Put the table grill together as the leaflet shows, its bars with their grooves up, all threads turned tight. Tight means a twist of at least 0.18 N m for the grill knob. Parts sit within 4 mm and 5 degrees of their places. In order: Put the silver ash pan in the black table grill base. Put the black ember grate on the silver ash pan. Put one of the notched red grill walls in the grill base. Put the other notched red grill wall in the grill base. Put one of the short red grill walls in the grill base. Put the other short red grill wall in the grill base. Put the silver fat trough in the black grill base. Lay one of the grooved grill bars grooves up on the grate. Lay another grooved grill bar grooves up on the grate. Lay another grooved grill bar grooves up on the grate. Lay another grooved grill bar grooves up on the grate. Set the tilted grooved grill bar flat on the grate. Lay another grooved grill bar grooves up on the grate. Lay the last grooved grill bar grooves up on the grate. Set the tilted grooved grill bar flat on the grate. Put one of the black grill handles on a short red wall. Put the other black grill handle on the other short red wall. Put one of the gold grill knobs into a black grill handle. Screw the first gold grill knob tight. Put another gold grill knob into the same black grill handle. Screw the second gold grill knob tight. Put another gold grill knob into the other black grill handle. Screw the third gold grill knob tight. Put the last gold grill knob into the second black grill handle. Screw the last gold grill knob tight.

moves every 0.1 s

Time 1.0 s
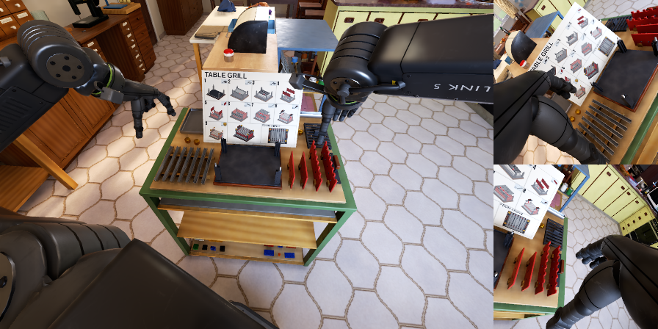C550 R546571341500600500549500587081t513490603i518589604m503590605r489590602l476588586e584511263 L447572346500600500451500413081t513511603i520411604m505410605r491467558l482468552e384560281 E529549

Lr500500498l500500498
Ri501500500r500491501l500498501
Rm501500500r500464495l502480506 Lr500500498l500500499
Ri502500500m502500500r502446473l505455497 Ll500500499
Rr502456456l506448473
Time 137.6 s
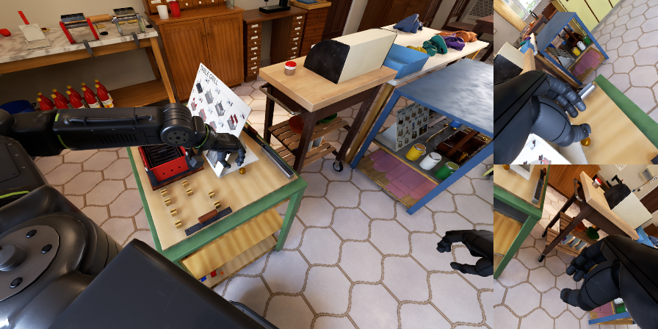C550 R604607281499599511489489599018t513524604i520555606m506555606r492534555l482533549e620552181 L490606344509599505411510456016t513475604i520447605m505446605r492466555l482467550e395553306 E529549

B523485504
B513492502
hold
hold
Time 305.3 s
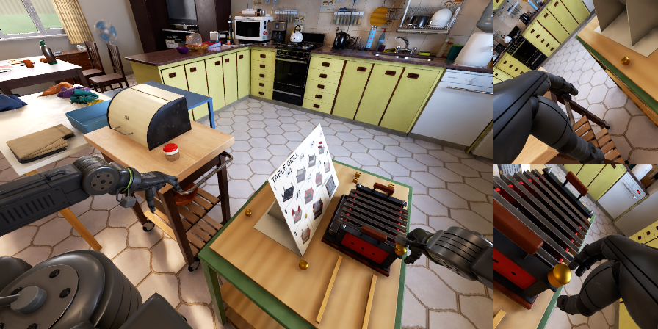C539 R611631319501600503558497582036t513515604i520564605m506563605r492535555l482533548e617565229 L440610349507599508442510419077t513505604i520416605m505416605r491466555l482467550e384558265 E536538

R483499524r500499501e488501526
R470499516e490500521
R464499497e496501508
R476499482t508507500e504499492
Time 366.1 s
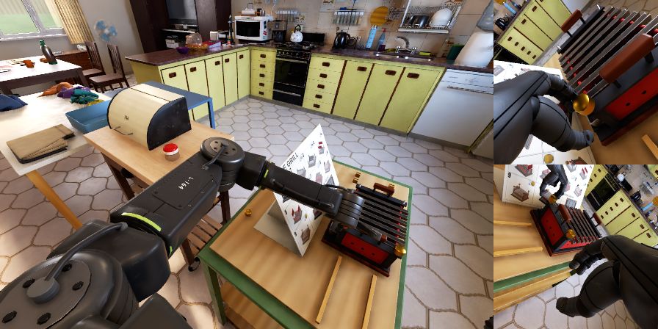C539 R609610266500599511502489599040t512513604i520566605m506566605r491534555l482532550e615555165 L573630340502600503443504418037t512484604i519432605m505436605r492466556l482467550e486567334 E536538

L525500489i501505500
L523499508i500504500
L509498525i500501500m500504499
L488499533m500501500e488496506
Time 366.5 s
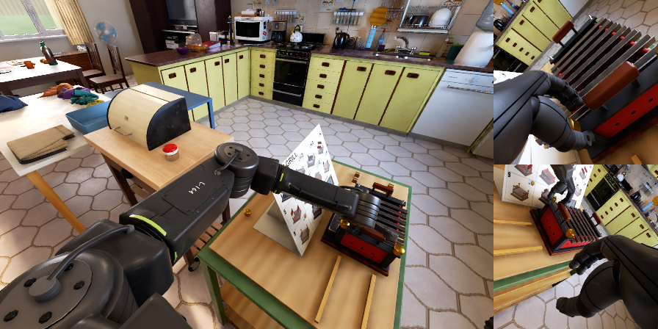C539 R608610267500599511502489599040t512513604i520566605m506566605r491534555l482532550e614555166 L580630342501600503442503418036t512485604i520437605m505436605r492466556l482467550e492568331 E536538

L471500521
L464500500
L474500484t494493500
L495500477
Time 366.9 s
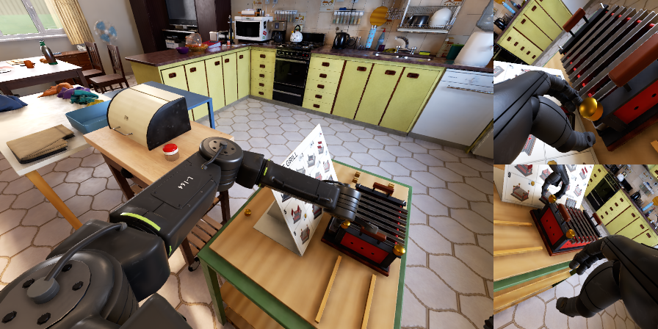C539 R608610267500599511502489599040t512513604i520566605m506566605r491534555l482532550e615555165 L571630344502600503443504418037t513486604i520437605m505436605r492466556l482467550e484567334 E536538

L514499478t500499500
L524499479
L525499489e524499490
L523499508i500503500
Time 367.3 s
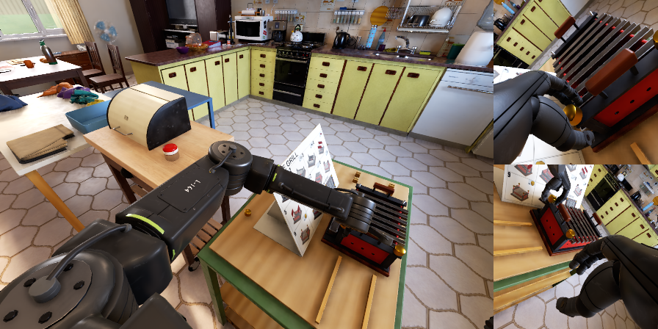C539 R608610266500599511502489599040t512513604i520566605m506566605r491534555l482532550e614555165 L577631337502600503443503418038t512485604i520436605m505433606r492466556l482467550e490568332 E536538

L509499525m501504499
L488499532m500501500
L471499521
L464499500
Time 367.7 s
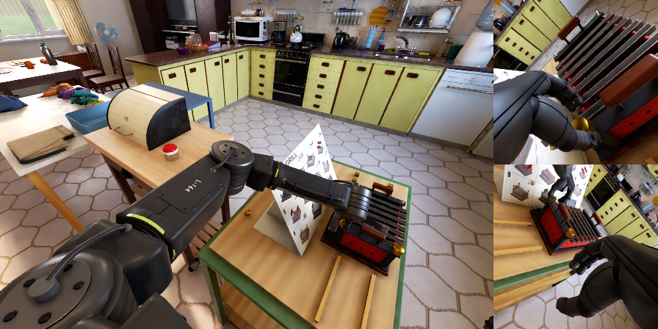C539 R608610267500599511502489599040t512513604i520566605m506566605r491534555l482532550e614555166 L576630346502600503442503418041t518490605i520437605m505437605r492466556l482467550e488568333 E536538

L474499485t493494500
L495500477t498497500e503500499
L514500478t500499500e520500493
L523500479e527500490
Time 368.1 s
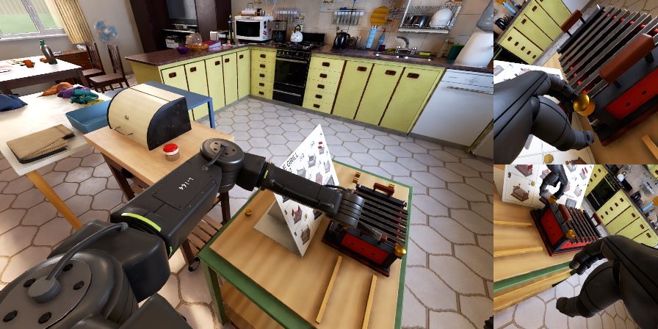C539 R609610266500599511502489599040t512513604i520566605m506566605r491534555l482532550e615555165 L573631340502600503443504418038t512485605i519432606m505437606r492466556l482467550e486568333 E536538

L525499489
L523499508
L509498525m501504499
L487499532
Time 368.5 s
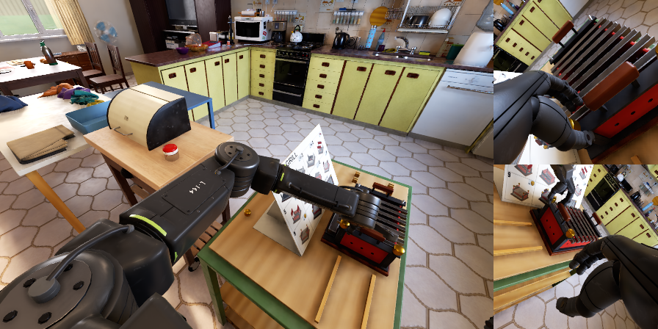C539 R608610267500599511502489599040t512513604i520566605m506566605r491534555l482532550e614555166 L580630341501600503442503418035t513485605i520437605m505436606r492466556l482467550e492568331 E536538

L470499521
L464500500m500499500e470497512
L474500484t493494499e482497507
L496500477
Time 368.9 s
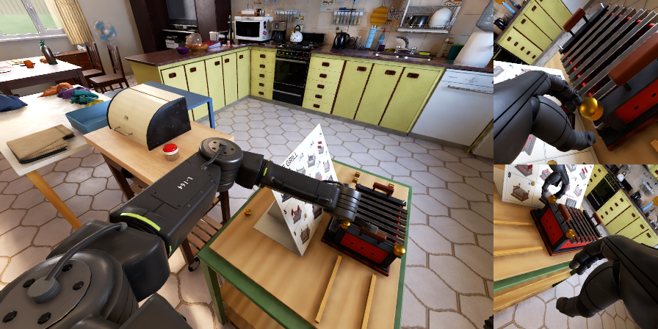C539 R608610267500599511502489599040t512513604i520566605m506566605r491534555l482532550e615555165 L571630344502600503443504418036t513485605i520437605m506436605r492466556l482467550e484567334 E536538

L514499478t500499500
L523499479
L525499489
L523499508m500503499
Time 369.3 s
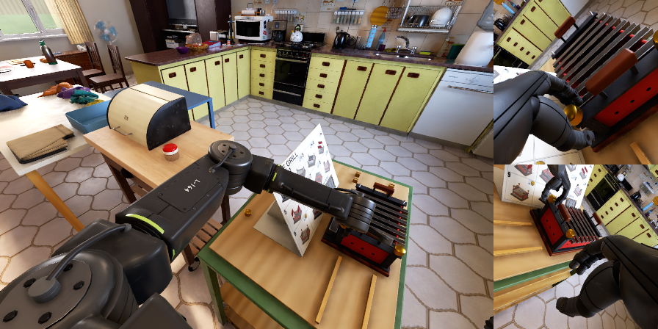C539 R608610266500599511502489599040t512513604i520566605m506566605r491534555l482532550e614555165 L577630337502600503443504418037t513485604i520436606m505433606r492466556l482467550e490568332 E536538

L510499525m500504499
L487499533e487497506
L470500521e472495512
L463500500e471496512
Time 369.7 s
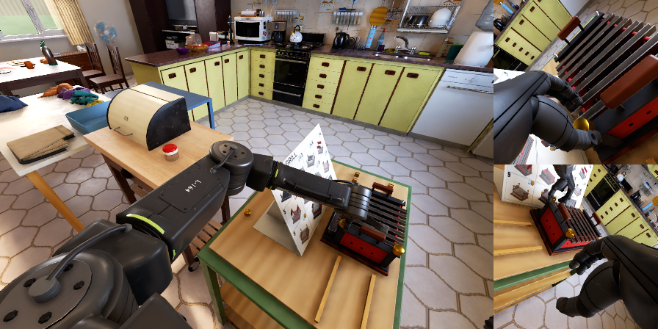C539 R608610267500599511502489599040t512513604i520566605m506566605r491534555l482532550e614555166 L576630346502600503442503418041t520491605i520437605m505437605r492466556l482467550e488568333 E536538

L474500484t492494500
L495499477
L514499478t499499500
L524499479
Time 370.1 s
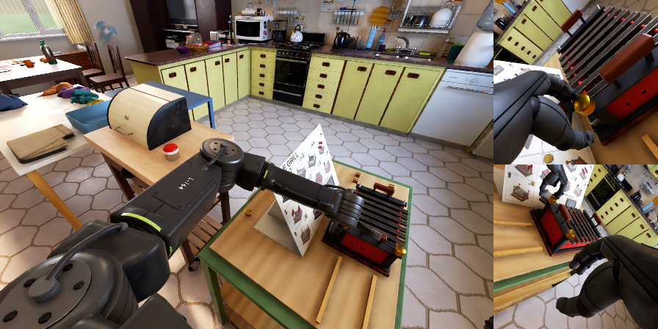C539 R609610266500599511502489599040t512513604i520566605m506566605r491534555l482532550e615555165 L573630340502600503443504418038t512485605i519432606m505437605r492466556l482467550e486568333 E536538

L525499489t501500500
L523499507
L509499525e508498497
L487500533e488496506
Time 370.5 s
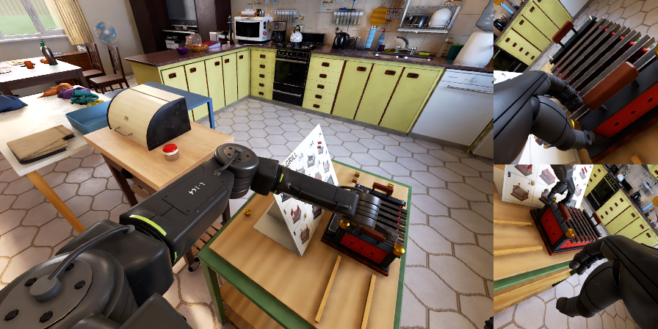C539 R608610267500599511502489599040t512513604i520566605m506566605r491534555l482532550e614555166 L580630341501600503442503418035t513485605i520437605m505436605r492466556l482467550e492569331 E536538

L473499525
L470500509
L478499500t492493499
L489500495
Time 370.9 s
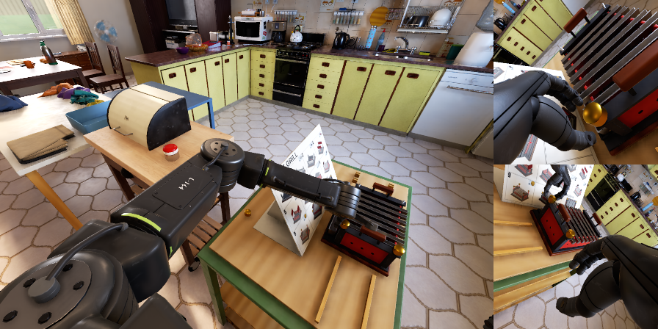C539 R608610267500599511502489599040t512513604i520566605m506566605r491534555l482532550e615555166 L572631346502600503442504418036t513486605i520437605m505437605r492466556l482467550e485568334 E536538

Lt499499500
hold
hold
hold
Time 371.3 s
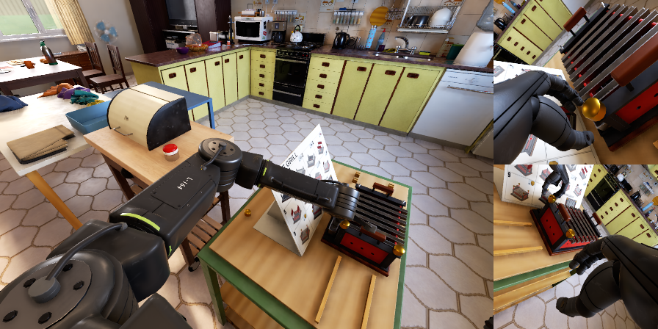C539 R608610267500599511502489599040t512513604i520566605m506566605r491534555l482532550e614555166 L571631346502600503442504418035t512485605i520437605m505437605r492466556l482467550e484568335 E536538

L494499494t501500500
L492499487
L499499482
L511499481
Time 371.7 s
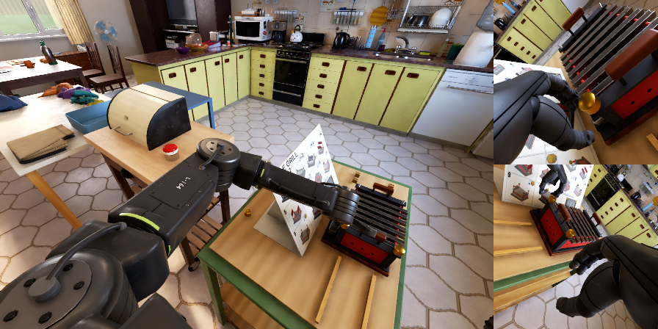C539 R609610266500599511502489599040t512513604i520566605m506566605r491534555l482532550e614555165 L570630342502600503443504418035t513485605i520437606m505437605r492466556l482467550e483568335 E536538

L521500481e525501491
L525500482
L525499498i501506499
L519499517i500502500
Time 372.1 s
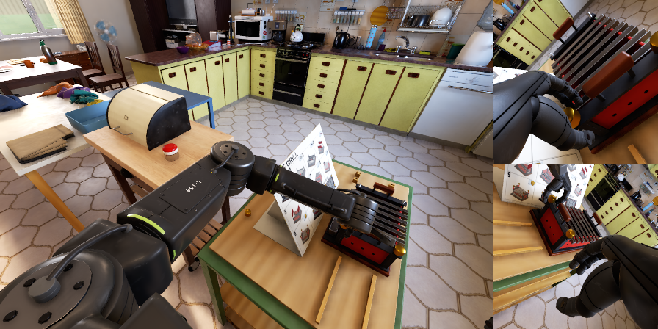C539 R608610266500599511502489599040t512513604i520566605m506566605r491534555l482532550e614555165 L578630337502600503443503418036t513485605i520437605m505435605r492466556l482467550e491568331 E536538

L499499531m500502500
L478499530i500499500
L466499511e469495513
L466500492t493496499e474496510
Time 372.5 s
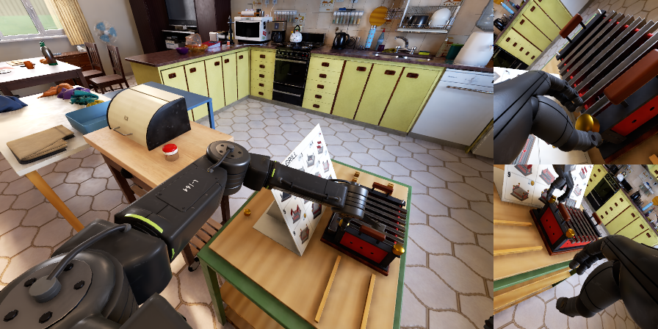C539 R608610267500599511502489599040t512513604i520566605m506566605r491534555l482532550e614555166 L575630346502600503443504418040t516489605i520437605m505437605r492466556l482467550e486568334 E536538

L485500479t495495499e492498503
L505499477t499499500e511501496
L520500479
L525499482
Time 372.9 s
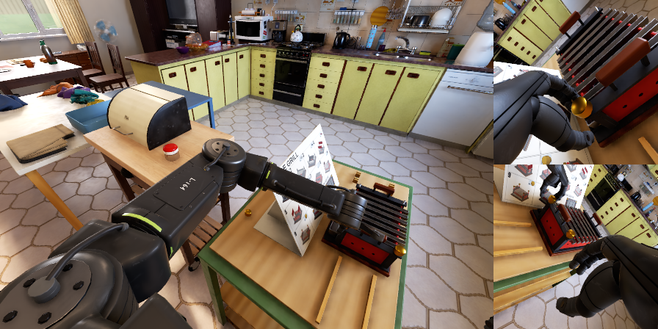C539 R609610266500599511502489599040t512513604i520566605m506566605r491534555l482532550e614555165 L574630339502600503443504418038t512485604i520432605m505436605r492466556l482467550e487568333 E536538

L524499498i500506500
L518499517i500502500
L499499530
L478499530i500499500e480497509
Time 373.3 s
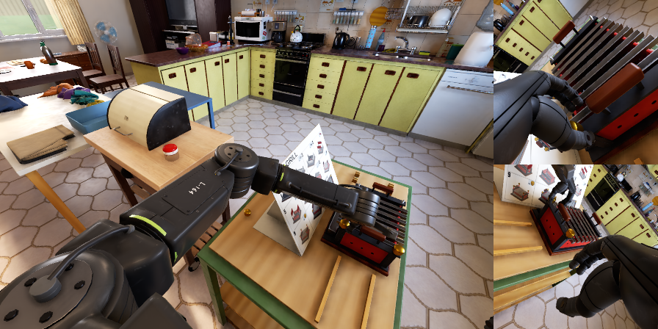C539 R608610267500599511502489599040t512513604i520566605m506566605r491534555l482532550e614555166 L580630343501600503442503418036t512485605i520437605m505436605r492466556l482467550e492569332 E536538

L466499510e469494513
L466500492t494496499
L485500479t496494499
L505499477t499498500
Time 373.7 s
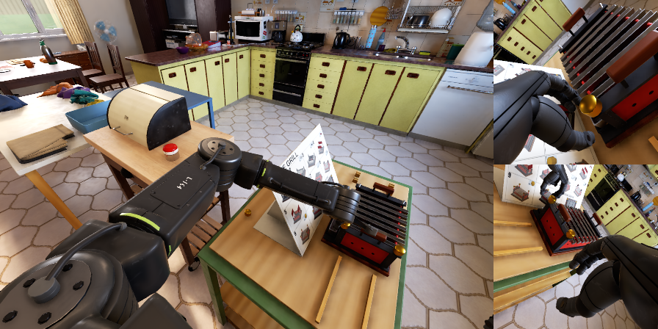C539 R609610267500599511502489599040t512513604i520566605m506566605r491534555l482532550e615555165 L571630342502600503443504418036t512485604i520436605m505437605r492466556l482467550e484567334 E536538

L520499479
L525500482
L524499498i501506500
L519499517i500502500e515498493
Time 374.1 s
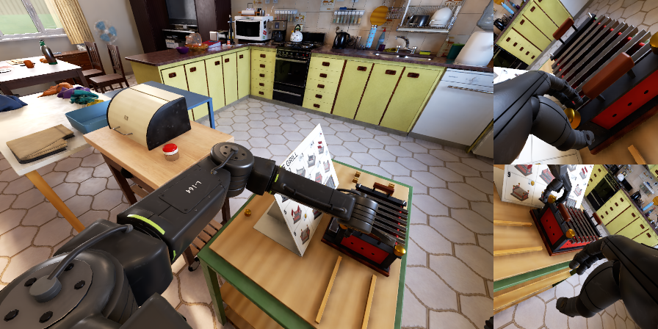C539 R608610266500599511502489599040t512513604i520566605m506566605r491534555l482532550e614555165 L578630337502600503443503418036t512484605i520436605m505435605r492466556l482467550e491569331 E536538

L499499530
L478499530
L465499510
L465499492
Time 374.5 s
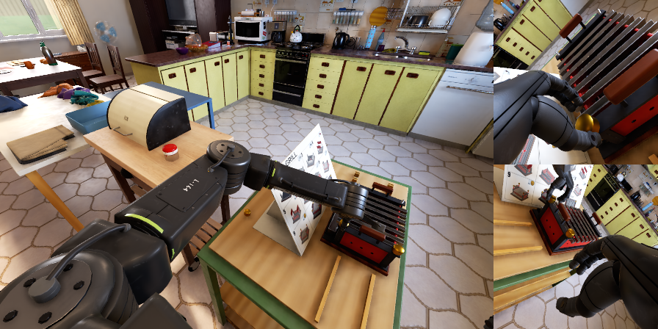C539 R608610267500599511502489599040t512513604i520566605m506566605r491534555l482532550e614555166 L574630346502600503443504418040t516489605i520437605m505437605r492466556l482467550e486568334 E536538

L485500479t495495499
L506500478t499499500
L520500479e525500491
L525499482
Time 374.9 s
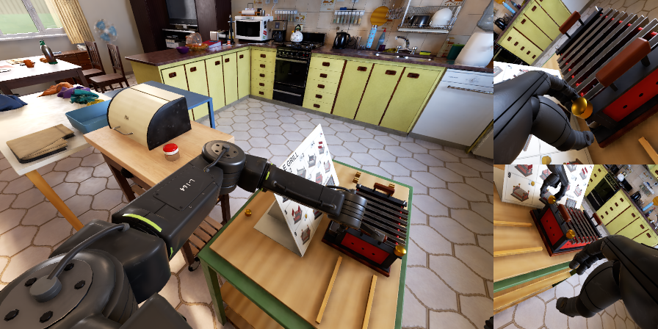C539 R609610266500599511502489599040t512513604i520566605m506566605r491534555l482532550e615555165 L574630339502600503443504418038t512485605i519432606m505436605r492466556l482467550e487568333 E536538

L524499498t501500500
L518499517
L498499530
L478499529
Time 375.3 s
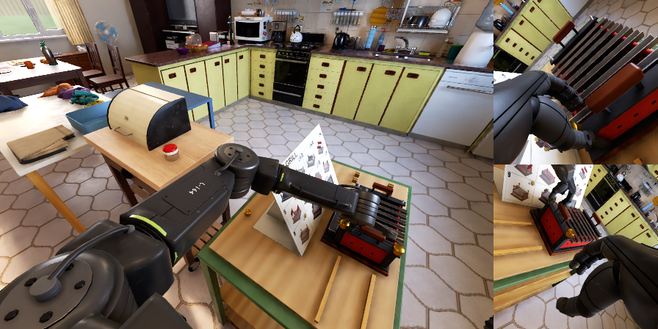C539 R608610267500599511502489599040t512513604i520566605m506566605r491534555l482532550e614555166 L580631343501600503442503418036t513485605i520437605m505437605r492466556l482467550e492569331 E536538

L466499510
L466499492t493496499e475497510
L485500480e493498503
L505500477t499499500e512500496
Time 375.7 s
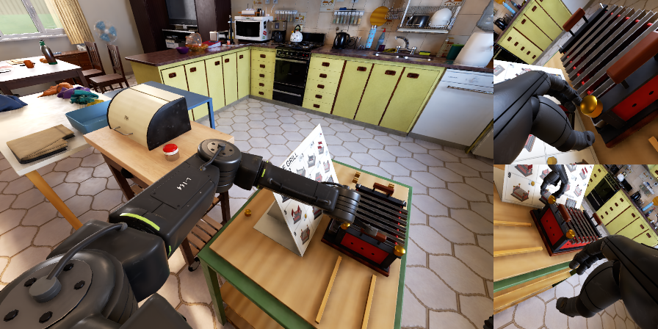C539 R609610267500599511502489599040t512513604i520566605m506566605r491534555l482532550e615555165 L571630342502600503443504418036t512485604i520437605m505437605r492466556l482467550e484568334 E536538

L520500478e524503491
L525499482e527503489
L524499498e523502490
L518498517e516501493
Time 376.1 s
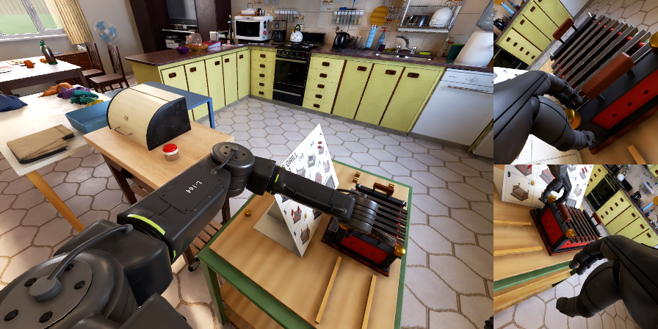C539 R608610266500599511502489599040t512513604i520566605m506566605r491534555l482532550e614555165 L578631338502600503443503418037t512485605i520436605m505435605r492466556l482467550e491569331 E536538

L498499530e496498502
L478499530
L466499511
L466499492
